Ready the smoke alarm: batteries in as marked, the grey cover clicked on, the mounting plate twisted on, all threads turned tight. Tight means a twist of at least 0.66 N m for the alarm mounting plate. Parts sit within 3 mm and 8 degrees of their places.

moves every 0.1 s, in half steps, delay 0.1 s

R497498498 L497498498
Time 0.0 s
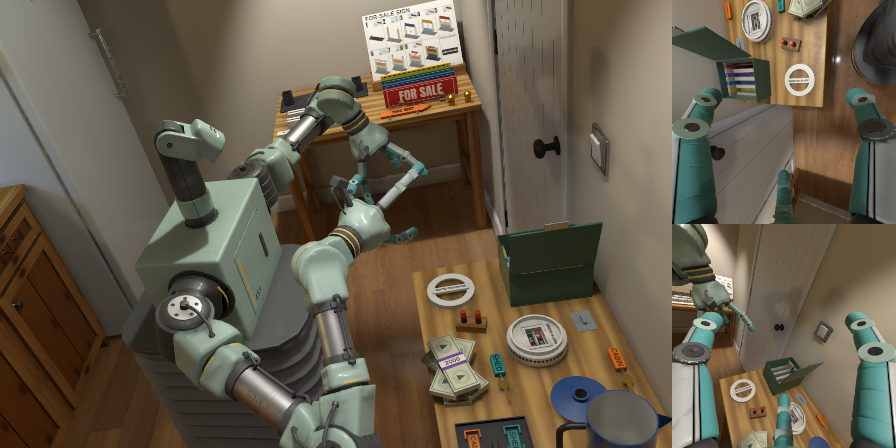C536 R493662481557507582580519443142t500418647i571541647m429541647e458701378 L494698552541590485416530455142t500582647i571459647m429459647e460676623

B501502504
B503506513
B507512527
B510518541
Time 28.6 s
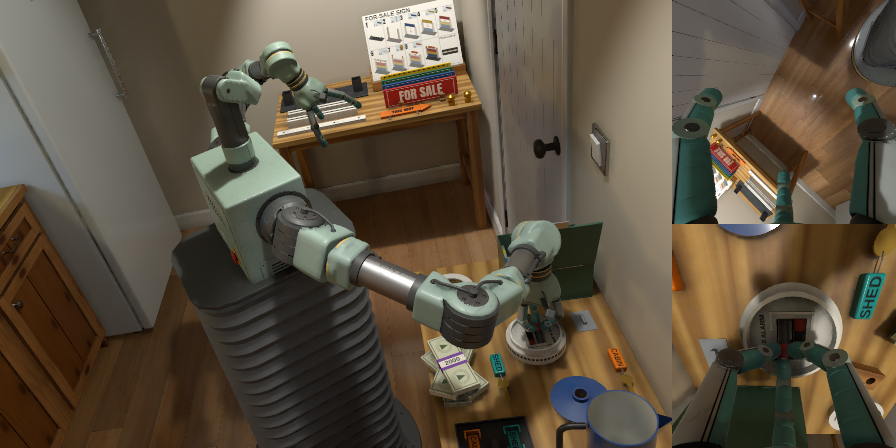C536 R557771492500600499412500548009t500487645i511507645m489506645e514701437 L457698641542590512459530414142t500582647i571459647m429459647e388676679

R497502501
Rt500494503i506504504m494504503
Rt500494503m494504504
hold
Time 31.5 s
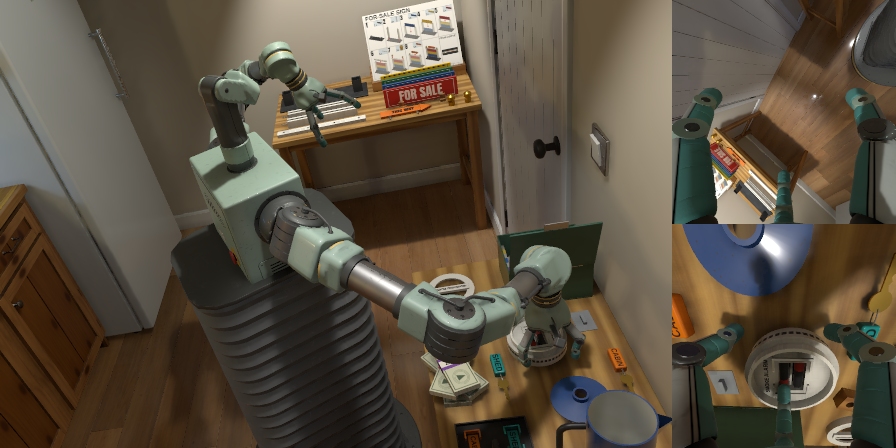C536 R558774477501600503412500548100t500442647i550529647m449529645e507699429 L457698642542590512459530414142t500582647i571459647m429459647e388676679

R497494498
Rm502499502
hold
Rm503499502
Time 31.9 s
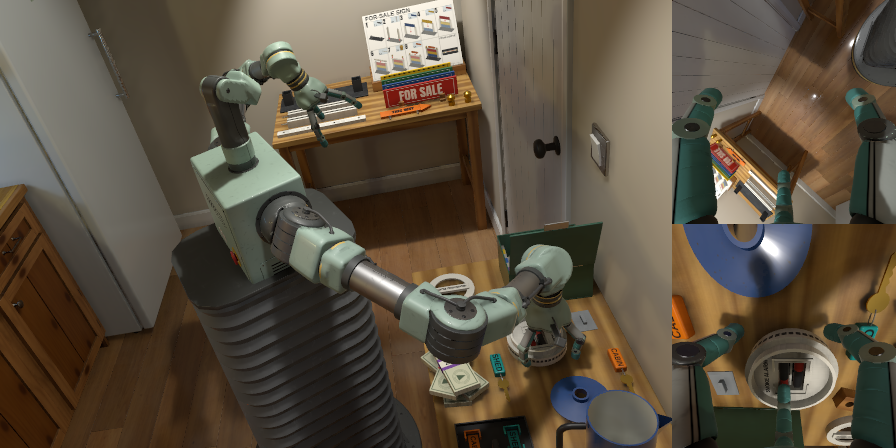C536 R558773477500600502412499548101t500442647i550529647m449530646e507699429 L457699642542590512459530414142t500582647i571459647m429459647e388676679

Rm503499501
Rm503499501
R497496501t500504500i497498500m503499500
R498476499t500512500i490494500m509495500
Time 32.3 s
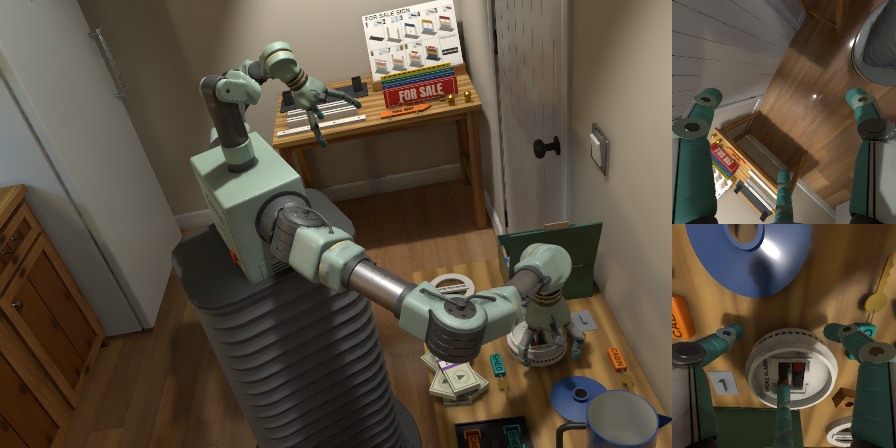C536 R558773477500600501412500548101t500442647i550529647m448529647e508699429 L457698641542590512459530414142t500582647i571459647m429459647e388676679

R502454504500496500500i490494500m509495499
R523436519509486496500i490494500m509495499
R547432538519472493500t500506500i490494500m510494500
R575440558529456487500t500511500i490494500m510494500
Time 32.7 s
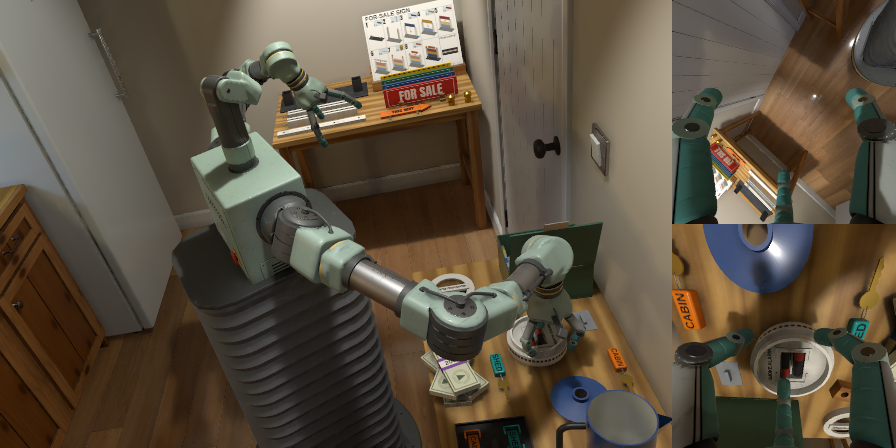C536 R561766479501600504410499543074t500455647i537521647m460523647e508696429 L457698641542590512459530414142t500582647i571459647m429459647e388676679

R594454572537444483500t500512500i489494500m510494500
R602482575540438478500t500512500i489494500m511494500
R598510573539440475500t500512500i489494500m511494500
R579532558533448473500t500512500i490494500m511494500
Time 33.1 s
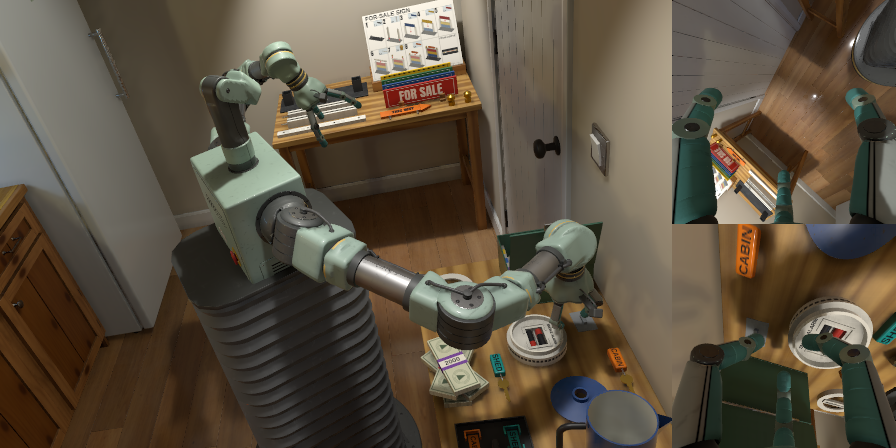C536 R574761489506597522402502518048t500468647i526515647m471517647e512697434 L457698641542590512459530414142t500582647i571459647m429459647e388676679

R556540542525460478500t500506500i495497500m509495500
R532532524517474484500t500505500i497498500m505497500
Rt500502499i497498499m502499499
Rt500507498i491495497m507496497
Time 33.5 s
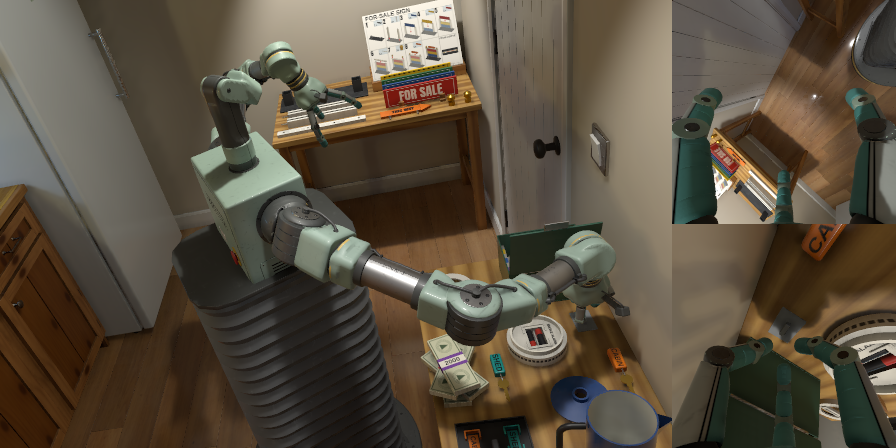C536 R584767496510593537401511497029t500477647i519511647m480511647e516703441 L457698641542590512459530414142t500582647i571459647m429459647e388676679

R500500500t500501500i499500500m501499500
Rm500500501
Ri504502501
R497500501
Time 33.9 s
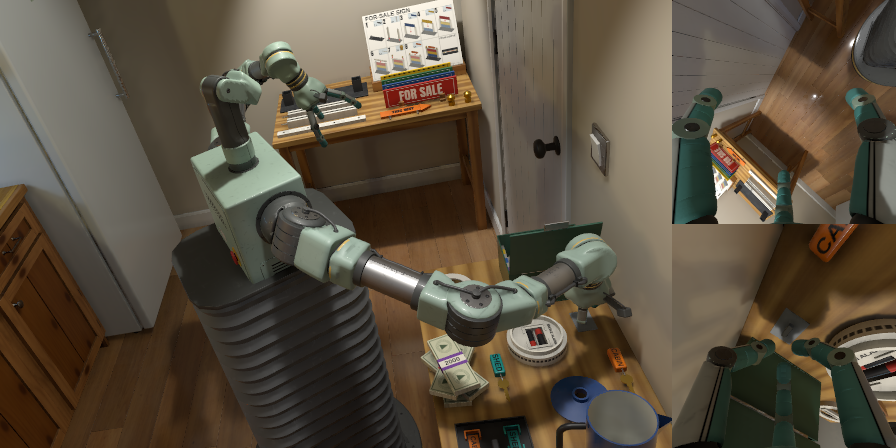C536 R584767496510592538401512496024t500480646i517510646m482510646e516704441 L457698641542590512459530414142t500582647i571459647m429459647e388676679

R497512505500502500500
R497528512
R498544518
R497552520500502500500
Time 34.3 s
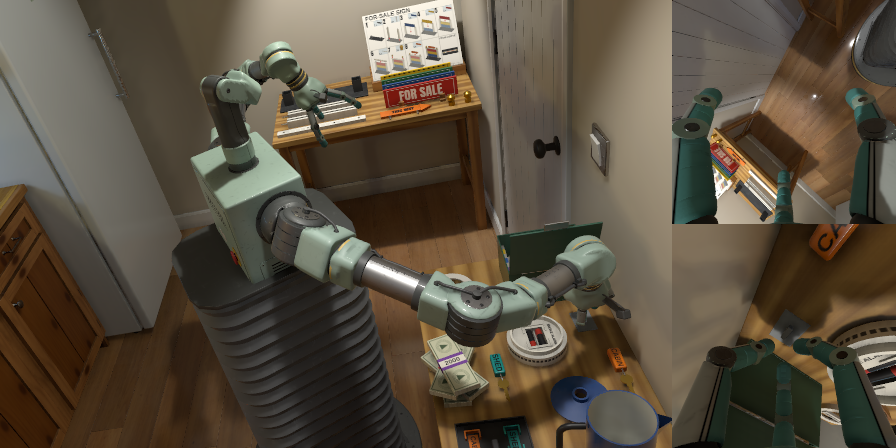C536 R584770497510592538401512497026t500479647i518510646m482510647e516705442 L457698641542590512459530414142t500582647i571459647m429459647e388676679

R498548515
R496542510500502500500
R498532503
R497522501
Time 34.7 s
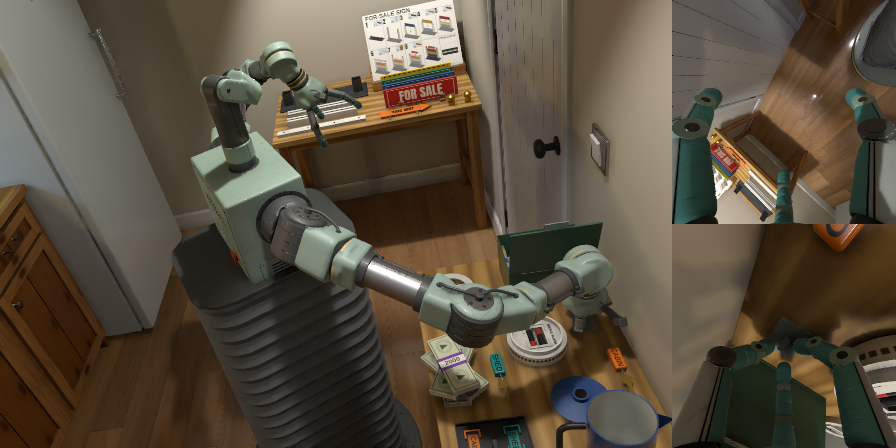C536 R584778500510592538401512498026t500479647i518510646m482510647e517709445 L457698641542590512459530414142t500582647i571459647m429459647e388676679

R498512496497500501500
R496508491492500502500
R495506481481500505500
R495506471471500508500i505502503
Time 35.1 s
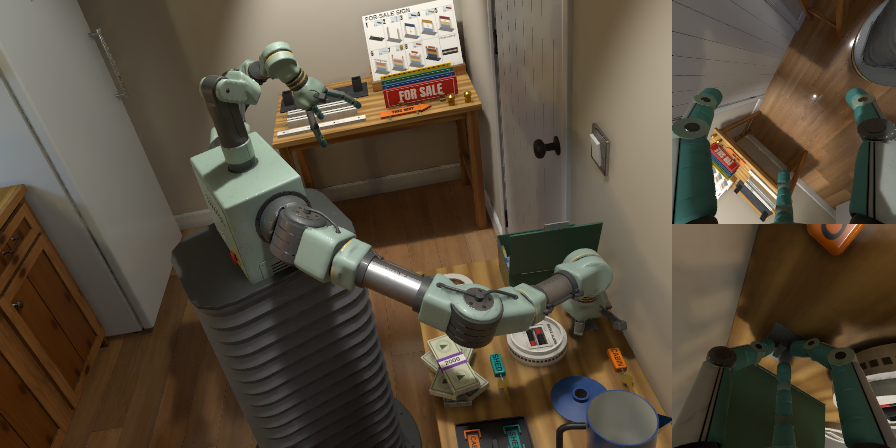C536 R584780499510593536401512498023t500479647i514509644m482510647e517710446 L457698641542590512459530414142t500582647i571459647m429459647e388676679

R492504460463500510500i507503503
R491504454458500511500i508504504
R490504451458500511500i510505505
R491504454460500511500i511505505
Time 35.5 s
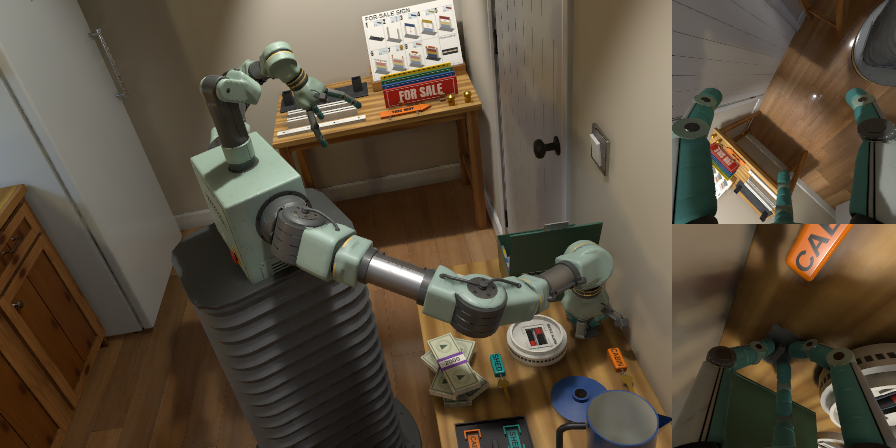C536 R583780493505598518400506496022t500479647i513508644m482510647e519707449 L457699642542590512459530414142t500582647i571459647m429459647e388676679

R493504462469500509500i512506505
R494506472477500507500i512506505
Ri511506504
hold
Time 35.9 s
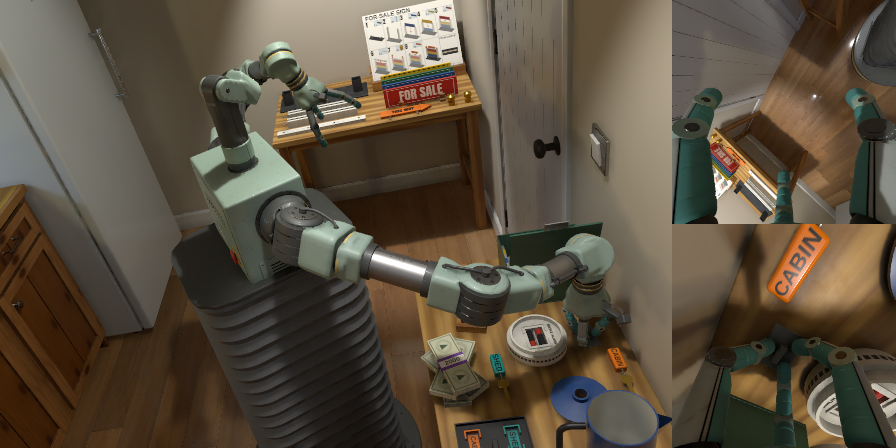C536 R582780488501600502400501495025t500479646i517510646m482510647e522704452 L457698642542590512459530414142t500582647i571459647m429459647e388676679

hold
hold
R497496498498498499500
R497488501498496499500
R498490503500492500500i508505503
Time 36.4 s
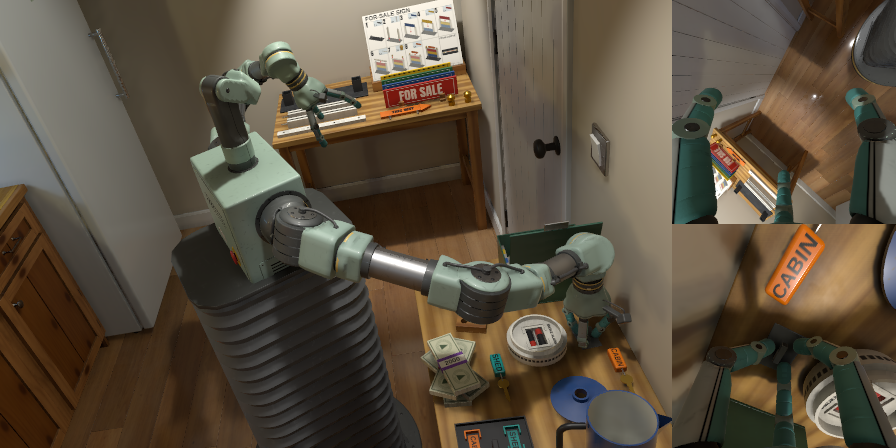C536 R582780488500600500400500495026t500479646i519511647m482510647e523704453 L457699642542590512459530414142t500582647i571459647m429459647e388676679

R499494506500492500500
R499504506i497499499
R497510505500496500500i494497498
Ri493496498
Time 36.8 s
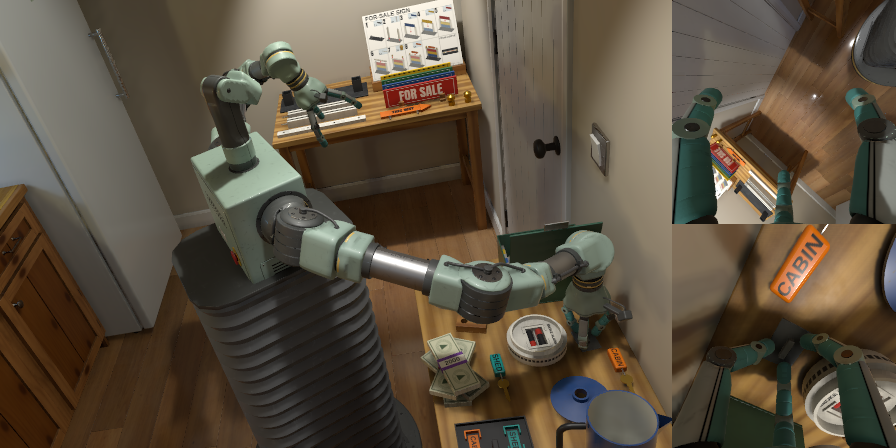C536 R582780488500600500400500491031t500479647i524514649m482511647e523704454 L457698641542590512459530414142t500582647i571459647m429459647e388676679

Ri495497499
Ri497498499
R498506499i497498499
Ri496498499
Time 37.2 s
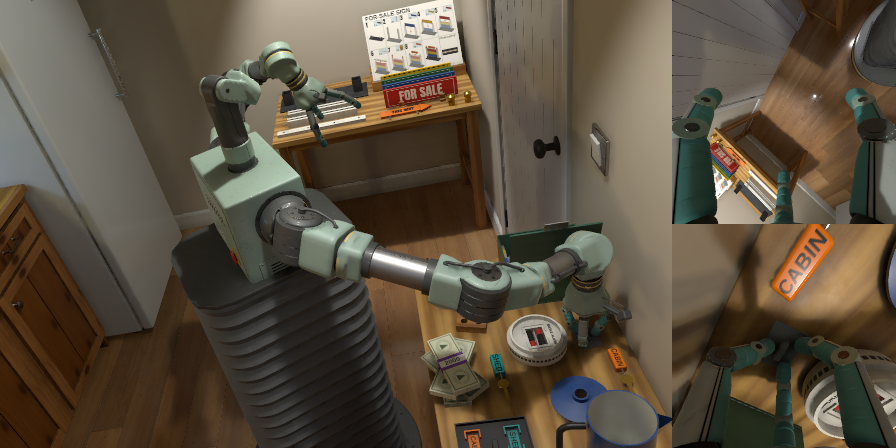C536 R582780488500600500400500491027t500479647i520511647m482510647e523704454 L457698642542590512459530414142t500582647i571459647m429459647e388676679

hold
Ri499500500
Ri501501501
Ri502501501
Rm498499501
Rt500502501i498499501m501498501
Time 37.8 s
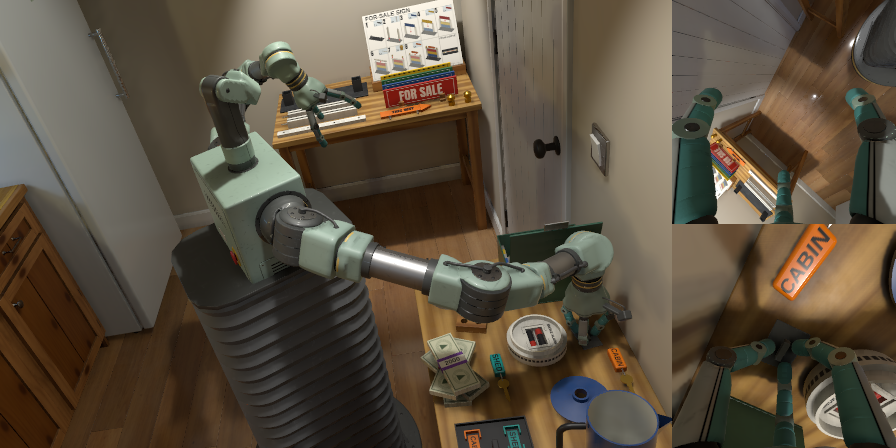C536 R582780489500600500400500491024t500480646i516510646m483511646e523704454 L457698642542590512459530414142t500582647i571459647m429459647e388676679

Rt500504500i497498500m503497500
Rt500505500i496498500
Rt500506500i496497500m504497500
Rt500505500i496497500m504497500
Rt500505500i496497500m499500500
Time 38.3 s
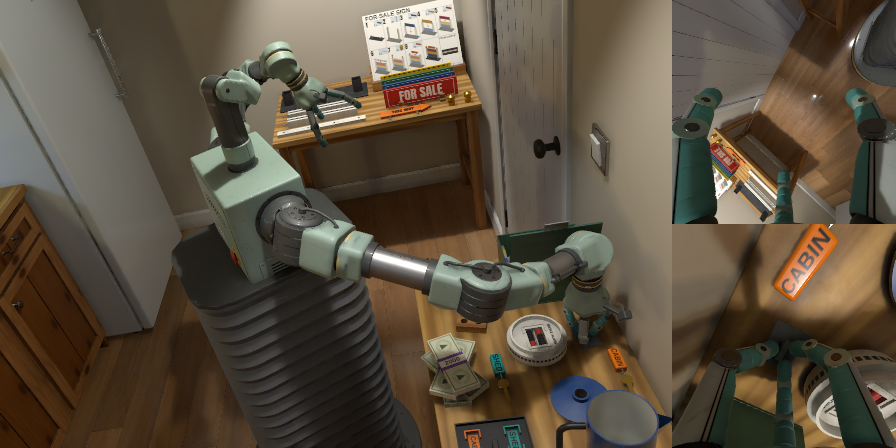C536 R582780489501600500400501491015t500486647i513508647m486508647e523704454 L457698642542590512459530414142t500582647i571459647m429459647e388676679

Ri501500500
Rt500504498i496497497m506496497
Rt500507496i491494494m512493494
Rt500510495i487491492m516490492
Rm513491493
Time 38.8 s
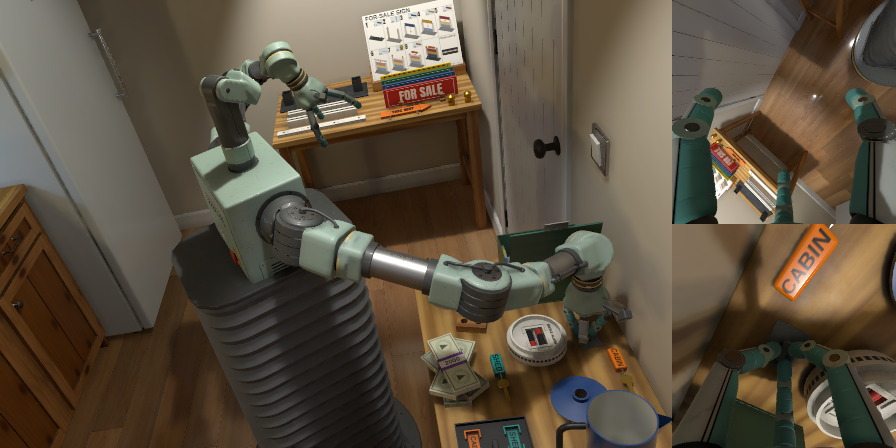C536 R583780489501600500400501490011t500488646i511507646m487508646e523704454 L457698642542590512459530414142t500582647i571459647m429459647e388676679

Ri492492495m507492495
Rt500510495i494492496m504492497
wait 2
R497484498i495491496m503491496
R495462497498500499500
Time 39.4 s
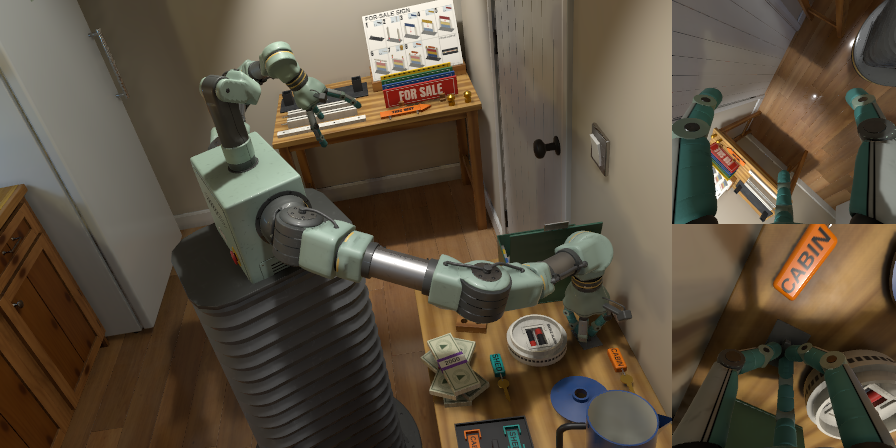C536 R582780489501600500400501490005t500488646i507506644m493507644e523704454 L457698642542590512459530414142t500582647i571459647m429459647e388676679

R488436497500502486500
R478418498500502469500i492494495m508494495
R461410502501504453500
R447408502500506446500
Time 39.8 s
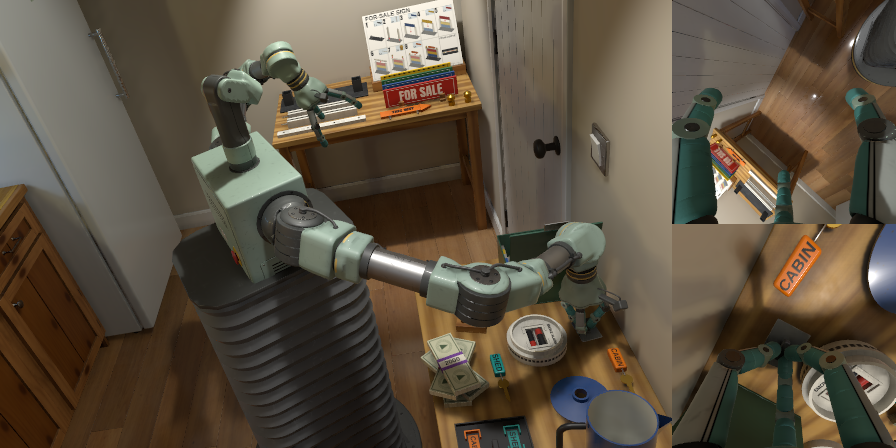C536 R581772489509600499401509491004t500487646i506506644m493506644e521700448 L457699642542590512459530414142t500582647i571459647m429459647e388676679

R423418506504508460500
R402434510505508484500
R388460513504508517500t500511495i492493494
R386482514502508542500t500506497i495495496m504495497
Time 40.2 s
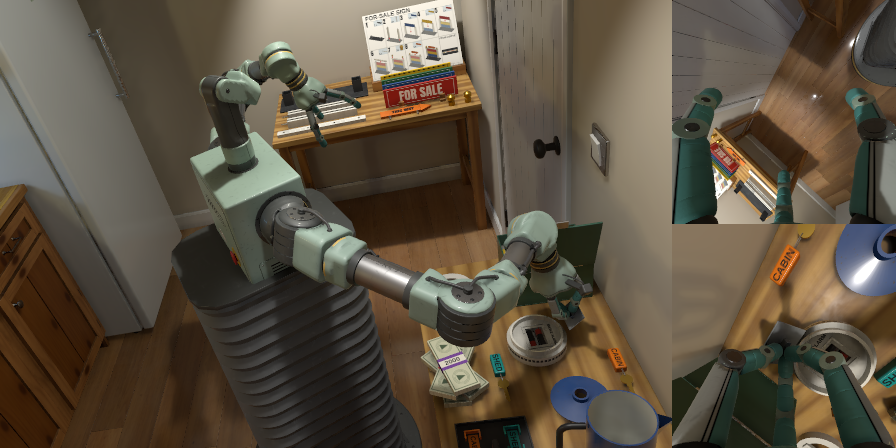C536 R570760489528596500404528495002t500490645i506506644m494506644e513695434 L457698641542590512459530414142t500582647i571459647m429459647e388676679

R399498510500506549500t500502500i499496499m501497499
R419502509499504547500
R447502505499502532500t500502499
R470500503500502519500
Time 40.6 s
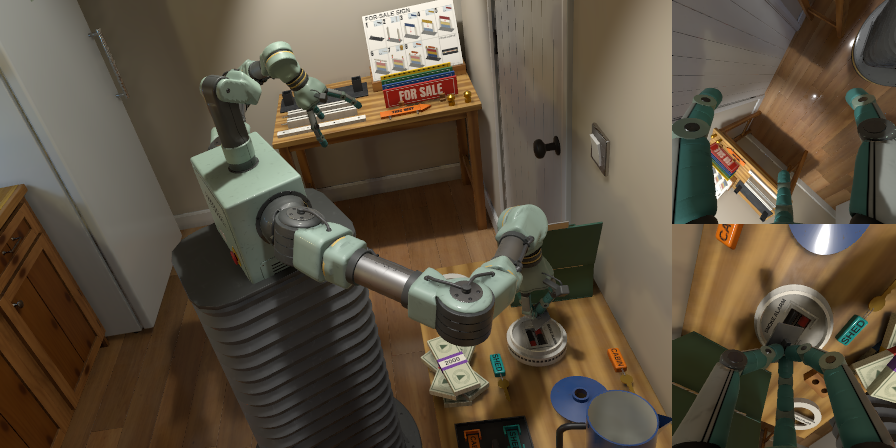C536 R555759491506600499400506499003t500491645i506506645m493507645e512694433 L457698642542590512459530414142t500582647i571459647m429459647e388676679

R486498500
hold
hold
hold
R505518489
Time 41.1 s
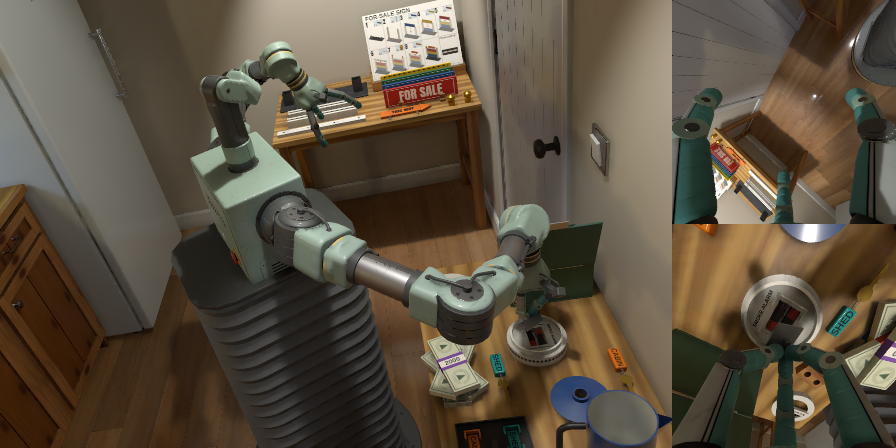C536 R552759492500600500400500499003t500491645i506506645m493507645e513694434 L457698641542590512459530414142t500582647i571459647m429459647e388676679

R510540480
R513556475
R512560477501500498500
R507550485
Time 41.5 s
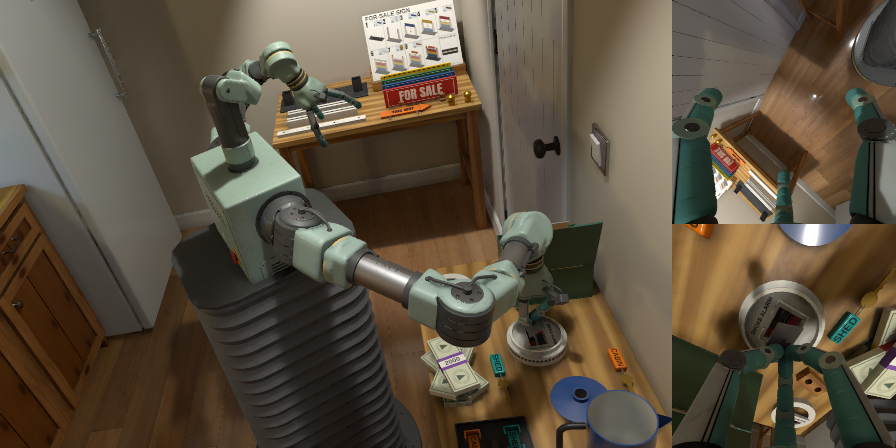C536 R553764490500600500400500499003t500491645i506506645m493507645e512695433 L457698642542590512459530414142t500582647i571459647m429459647e388676679

R503540492
R499534497
R498532499
R497538498
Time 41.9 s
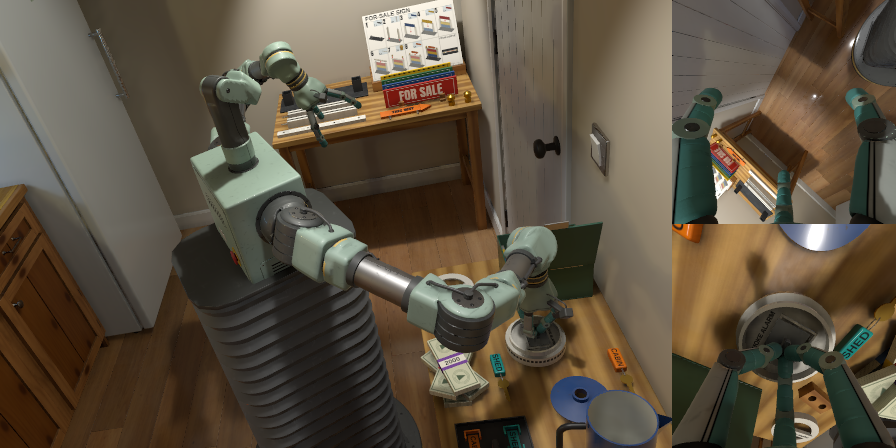C536 R555771488501600500400501499003t500489646i506506645m493506644e512698433 L457698641542590512459530414142t500582647i571459647m429459647e388676679

R497544498
R495542497t500506498i497495498m502496498
R495538497t500506498i496493497m504494497
R493524496
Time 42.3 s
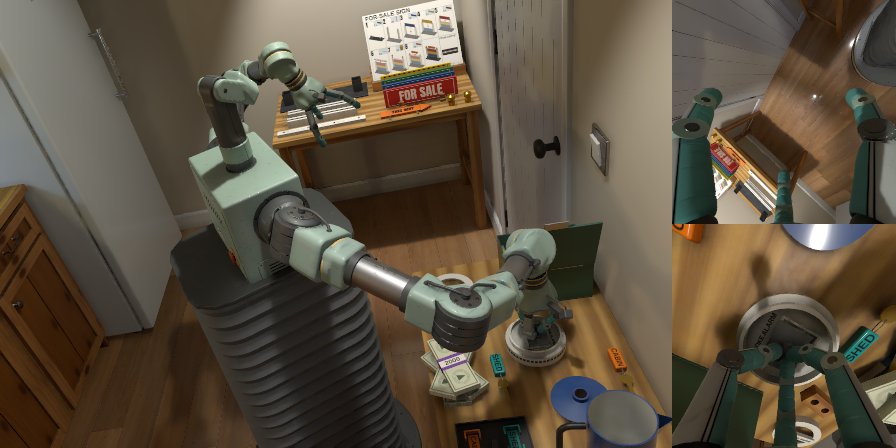C536 R555772488503600501400503500005t500489644i506508644m493508644e512699434 L456698642542590512459530414142t500582647i571459647m429459647e388676679

R493510496t500507498i494492496m506492496
R492506497t500508498i493491496
R492506497500500504500t500509497i492491495m507491495
hold
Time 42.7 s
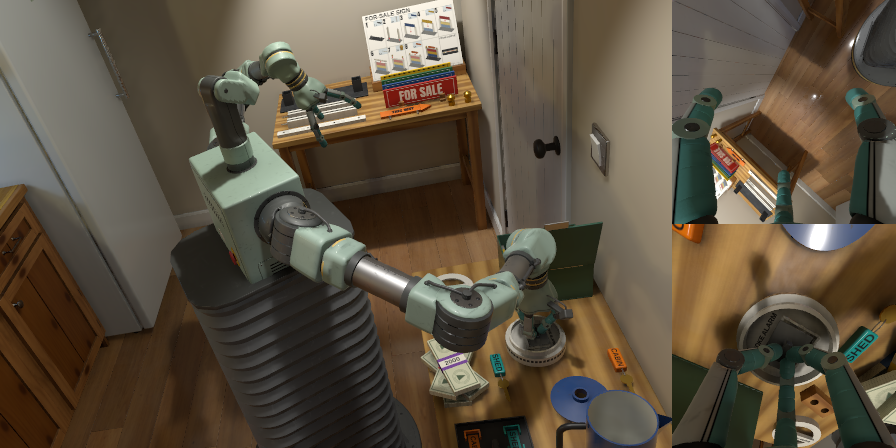C536 R555772488502600500400502500005t500489645i506508644m494508644e512699434 L457699642542590512459530414142t500582647i571459647m429459647e388676679

hold
hold
hold
R495520497
